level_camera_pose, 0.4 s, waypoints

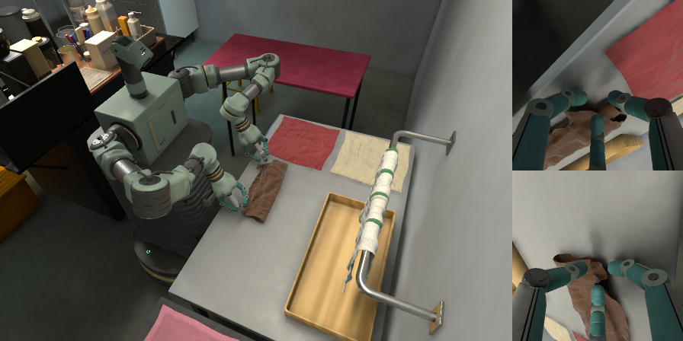R -98 955 717, 46 87 -20, -30 37 88, 30, tips 0 -23 146, 20 12 147, -20 12 147. L -13 957 971, 46 87 -20, 55 -10 83, 30, tips 0 23 147, 20 -12 147, -20 -12 147. Base. Camera 1769, -3 73 68, 100 4 0
R476739429546587480470537588030t500500500i500500500m500500500 L497739493546587480555490583030t500500500i500500500m500500500 B500500500

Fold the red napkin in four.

R473736431538591482467531589031t500499501i500500499m499500500 L494737494537591483556492582032t500501500i501500500m499500500
